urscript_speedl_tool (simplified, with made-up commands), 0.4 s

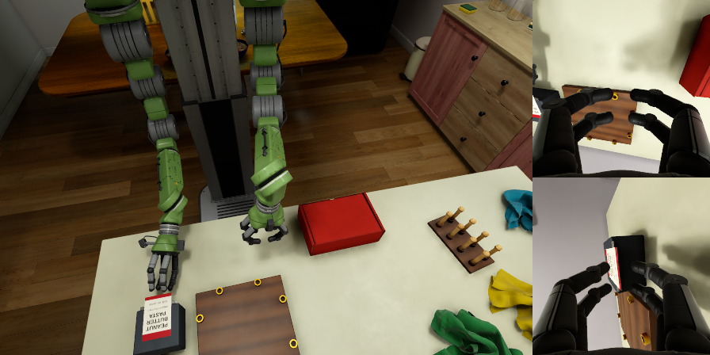R -334 849 257, -4 34 -94, 2 94 34, 30, tips 18 -23 147, 18 22 147, -18 22 147, -18 -23 147. L -31 758 368, -12 99 -10, 97 14 22, 20, tips 18 18 130, 18 -18 131, -18 -18 131, -18 18 131. Base. Camera 929, -2 79 61, 100 3 0

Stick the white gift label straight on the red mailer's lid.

right: speedl(in_tool([0.002, -0.015, 0.047, 0.00, 0.00, 0.00]), a=5)
right: rq_move(195)
right: set_thumb([0.000, 0.000, 0.000])
right: set_index([0.000, 0.000, 0.000])
right: set_middle([0.000, 0.000, 0.000])
right: set_ring([0.000, 0.000, 0.000])
left: speedl(in_tool([0.000, 0.000, 0.000, 0.00, 0.00, 0.00]), a=5)
left: rq_move(214)
left: set_thumb([0.000, 0.000, 0.000])
left: set_index([0.000, 0.000, 0.000])
left: set_middle([0.000, 0.000, 0.000])
left: set_ring([0.000, 0.000, 0.000])
set_base([0.000, 0.000, 0.000])
